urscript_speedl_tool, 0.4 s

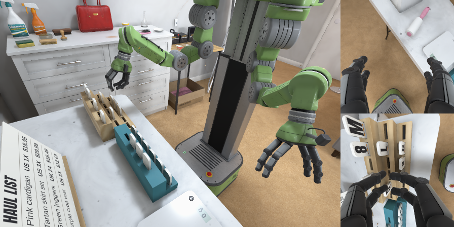R -243 455 805, -27 95 -18, 78 32 53, 8, tips 19 -31 147, 18 -7 134, -18 -7 134, -18 -31 146. L 359 424 309, -8 88 -47, -100 -8 4, 126, tips 18 74 147, 18 -74 147, -18 -74 147, -18 74 147. Base. Camera 611, 3 60 80, 100 -6 0

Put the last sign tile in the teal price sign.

speedl(in_tool([0.041, 0.021, 0.041, 0.00, -0.01, 0.00]), a=5) # right
rq_move(240) # right
set_thumb([0.000, 0.000, 0.000]) # right
set_index([0.000, 0.000, 0.000]) # right
set_middle([0.000, 0.000, 0.000]) # right
set_ring([0.000, 0.000, 0.000]) # right
speedl(in_tool([0.000, 0.000, 0.000, 0.00, 0.00, 0.00]), a=5) # left
rq_move(0) # left
set_thumb([0.000, 0.000, 0.000]) # left
set_index([0.000, 0.000, 0.000]) # left
set_middle([0.000, 0.000, 0.000]) # left
set_ring([0.000, 0.000, 0.000]) # left
set_base([0.000, 0.000, 0.000])
